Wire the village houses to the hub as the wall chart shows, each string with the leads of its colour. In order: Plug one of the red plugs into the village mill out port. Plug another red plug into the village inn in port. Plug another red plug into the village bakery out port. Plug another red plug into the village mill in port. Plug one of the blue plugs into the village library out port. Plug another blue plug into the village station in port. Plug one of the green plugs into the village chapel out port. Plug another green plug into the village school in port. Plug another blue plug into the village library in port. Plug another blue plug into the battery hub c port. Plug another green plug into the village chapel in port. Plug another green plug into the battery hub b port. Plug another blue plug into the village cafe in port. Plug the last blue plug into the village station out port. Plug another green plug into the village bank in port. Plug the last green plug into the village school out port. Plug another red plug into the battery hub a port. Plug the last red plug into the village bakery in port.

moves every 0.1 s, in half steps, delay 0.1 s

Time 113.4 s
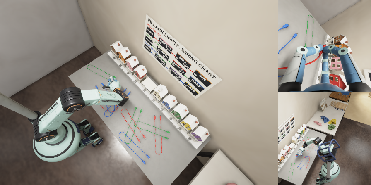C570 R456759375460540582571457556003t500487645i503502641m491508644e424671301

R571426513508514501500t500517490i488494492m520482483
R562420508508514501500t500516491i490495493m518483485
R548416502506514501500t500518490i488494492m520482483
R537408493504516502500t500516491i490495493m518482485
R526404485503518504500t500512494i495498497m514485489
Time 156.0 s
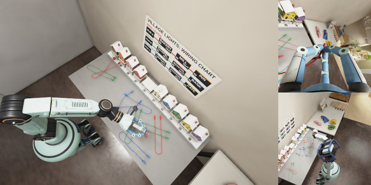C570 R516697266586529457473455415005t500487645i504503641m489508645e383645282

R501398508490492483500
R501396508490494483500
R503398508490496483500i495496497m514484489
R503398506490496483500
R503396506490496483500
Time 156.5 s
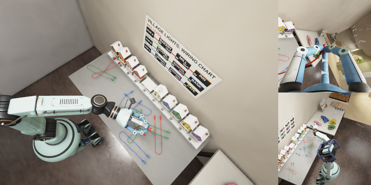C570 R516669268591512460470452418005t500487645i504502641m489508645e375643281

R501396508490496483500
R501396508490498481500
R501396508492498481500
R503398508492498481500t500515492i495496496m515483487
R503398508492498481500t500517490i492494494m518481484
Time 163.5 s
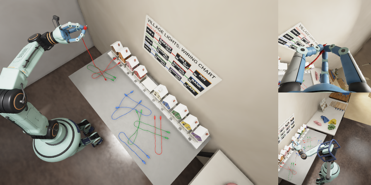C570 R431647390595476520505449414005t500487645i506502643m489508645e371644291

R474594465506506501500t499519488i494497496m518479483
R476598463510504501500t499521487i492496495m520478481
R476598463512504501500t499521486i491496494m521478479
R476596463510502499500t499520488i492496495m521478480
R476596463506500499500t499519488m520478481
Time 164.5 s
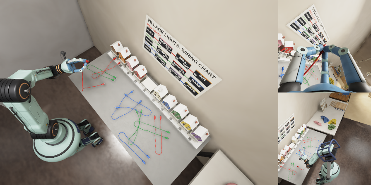C570 R422699373595474519505454412004t500488644i504502642m489507645e370648304

R542590515491502505500t499516490i497499498m516479484
R550590522493500507500t499515492i499500500m514481487
R551588524495496507500t499518489i497498498m518479483
R551588524497494510500t499521488i494497496m521478481
R551588524497492512500t499522487i492496495m522478480
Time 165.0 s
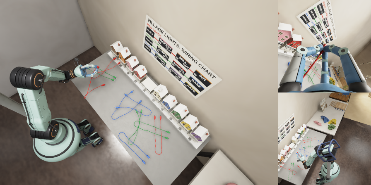C570 R434724378596480521508448415005t500487644i505502642m489507645e375658323

R552588523496490516500t499521487
R552586523496488518500t499519488i493496495m520478481
R551586524496486520500
R551586524496484520500
R554586523495484522500
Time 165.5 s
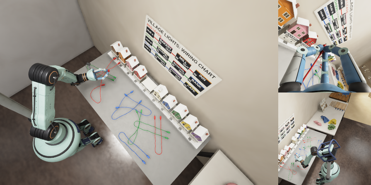C570 R448748385595495531524447418004t500488644i504502642m489508645e384669334

R554586523495482526500
R553586525493482527500
R552584523493482527500
R553586525491480527500t499519488i494497496
R553584525489478527500t499519488
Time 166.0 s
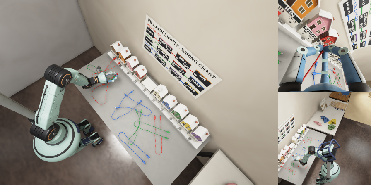C570 R463773392588518544547451426004t500488644i504502642m489507645e397678337

R553582525485478526500t499519488m520477480
R551576524485478524500t499520488
R551566526486480518500t499519488
R547554526488484513500t499519488m520477481
R539538527493488509500t499519488
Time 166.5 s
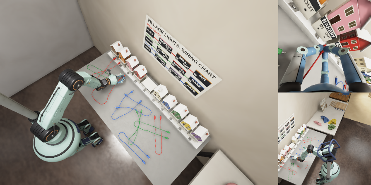C570 R477795399573540555568454443004t500488644i504502642m489507645e411687336

R530522522496492503500t499519488
R520510517t499519488i495498497
R513504512502498500500t499516491i499500500m515480485
Rt499514492i502501501m513482488
R502500502t499515492m514481487
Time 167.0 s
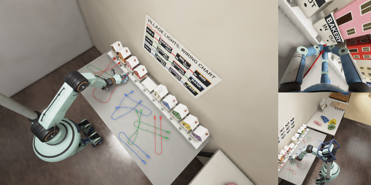C570 R483800403570543557572455447004t500488645i504502642m489508645e416694337

Rt499516491m515481486
Rt499516491
Rt499516491
Rt499514492i492496494m515484488
Rt499509495i497499497m510488493
Rt499509495i501501500m509487492
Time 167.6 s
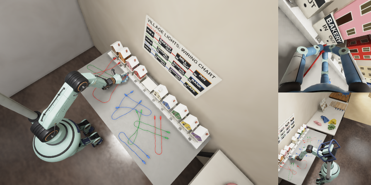C570 R483800404570543557572455447004t500488645i504502641m489508645e416694337

Rt499512494i499500500m512485490
Rt499515492i496498498m515483487
R502500500498500500500t499511495i497498499m511487492
R506498503495500505500t499511494i500499500m511486491
R507498505493498509500t499513493i497498498m513484489
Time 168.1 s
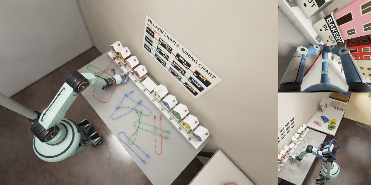C570 R483800404569544557572455447005t500487645i504502641m489508645e416694337

R507498505491498511500t499515492i496498497m515484488
R507498505491498509500t499515492
R507498507t499515492
R505500507t499514492m515483488
R505500505
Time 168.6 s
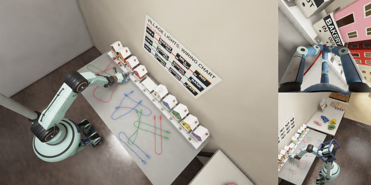C570 R485800405565552555576457451004t500487645i504502641m489508645e416691335

R507500505
R507500505
R507502507
R507502507t499515492i497498499
R509502507t499517490i495497497m518482485
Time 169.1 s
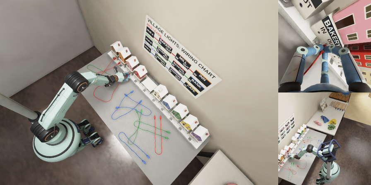C570 R487800406565552555576457451004t500487645i504502641m489507645e417693335

R511504509t499519489i493495496m520481483
R513504510t499521487i490494493m523480480
R513502512t499521487i491494494
R513502512t499521487
R513504512t499519488m522481481
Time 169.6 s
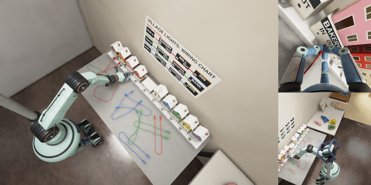C570 R488799407565552555576457451004t500488645i503502640m489507645e417693336

hold
Rt499520488
Rt499520487m522480481
Rt499520488i492494495
hold
Rt499512493i495497497m514488490
Rt500502499i499499500m503498499
R505504505t500498500i501501500m499501500
R502504502t500496500i504502500m497502500
R500502500t500492500i510506502m493503500
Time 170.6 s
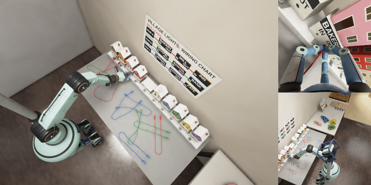C570 R488800408565552555576457451006t500486645i503502640m488508645e417694336

R496494498t500489501i516509505m491504501
R491480493t500492501m492503501
R483470488t500496501i509505504
R472468484500502502500t500499501i505502502m498500501
R454470480498504502500i503501502
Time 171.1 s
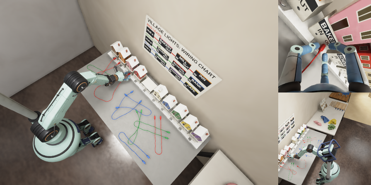C570 R486796406565552555576457451031t500475646i519511645m479513646e416690334

R434474476498506502500
R417478472498510504500
R405486468498512504500
R399498467498512504500
R399508467498510504500
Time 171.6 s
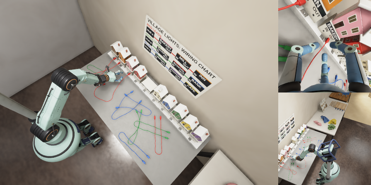C570 R467790399568554550573458447034t500475646i522512647m478512647e405678333

R399514465498512504500
R399518465498512504500
R399520467498512504500
R399520467498512504500
R401520468498512504500
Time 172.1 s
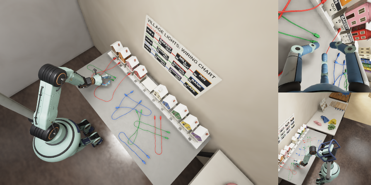C570 R440793390570557542569459440034t500475646i522512647m478512647e391674336

R411522471498510504500
R434528480498508502500
R459532489498508502500
R484526498
R500518502
